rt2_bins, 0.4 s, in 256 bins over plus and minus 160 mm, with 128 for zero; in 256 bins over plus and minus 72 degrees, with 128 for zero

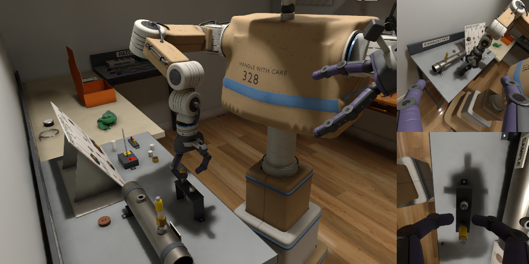R 350 -88 137, 0 0 -100, 97 -26 0, 27, tips 0 -22 130, 0 21 131. L 347 273 455, 21 -80 -56, -81 -46 36, 126, tips 0 75 146, 0 -74 147. Base. Camera 858 495 660, -61 -65 -44, -71 70 -6

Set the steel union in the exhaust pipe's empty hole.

0 130 128 114 127 128 128 200 128 128 128 128 128 128 128 128 128 128 128 128 0 128 128 128 128 128 128 128 128 128
